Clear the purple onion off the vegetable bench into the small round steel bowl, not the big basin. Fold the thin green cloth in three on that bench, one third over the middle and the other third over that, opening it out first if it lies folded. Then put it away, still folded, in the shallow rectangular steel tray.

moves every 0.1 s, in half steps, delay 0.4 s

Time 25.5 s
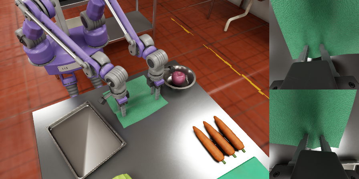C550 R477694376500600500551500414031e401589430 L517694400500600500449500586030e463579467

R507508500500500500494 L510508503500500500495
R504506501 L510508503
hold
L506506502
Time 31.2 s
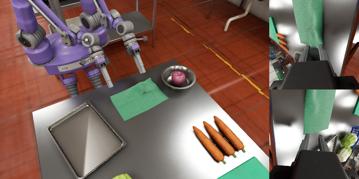C550 R463679404536571439535429439024e376564456 L503679428536571439464570561024e434560502

R510508490516500509500 L507508488514502508497
R520518480531500519500 L517518475532504517500
R533528467551502531497 L527528461554506528497
R541534459568502539493 L532534451569508538493
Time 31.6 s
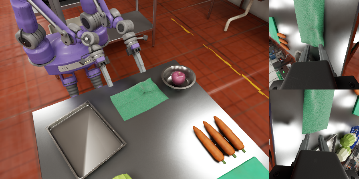C550 R463678404536571439536429439024e375564456 L504678428536571439464570561024e433560503

R540534460573500540500 L533534453573508540500
R533530467563500536500 L529532459565506534500
R523534477539500522500 L519534472540504520500
R514538485 L510538483
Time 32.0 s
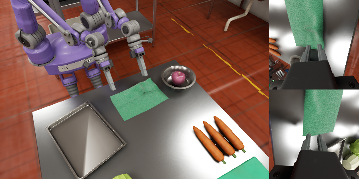C550 R468682399520591463545458421014e382568449 L508682422521591463457542580014e443562493

R504534495 L502532494
R500524500 L500524500
R501514498 L500514500
hold
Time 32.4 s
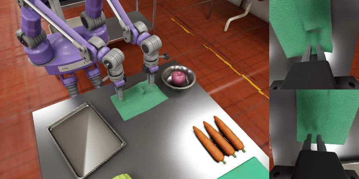C550 R475690392500600501550501413014e397581438 L514690414500600500456500590014e458572475

L507506500500494500500
R500504497 L513504502500488500500
L515504504500486500500
L514504505499486502500
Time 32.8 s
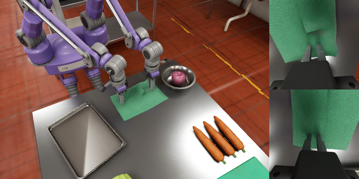C550 R475694392500600500550500413014e398582437 L514694413500600500456500590014e459573474

R497504498 L515504506500486500500
L516504505500486500500
L512504504
hold
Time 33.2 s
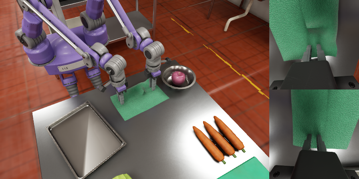C550 R475694392500600500550500413014e398582437 L515694414500600500450500587014e460573474

hold
hold
R497504498 L506504502
L508504503
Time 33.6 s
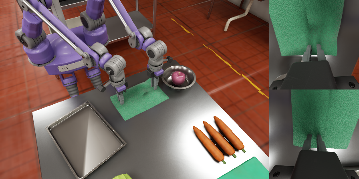C550 R475694392500600500550500413014e398582437 L518694415499600500443500582014e461574474

R495504496 L509504504
L509504504
hold
hold
hold
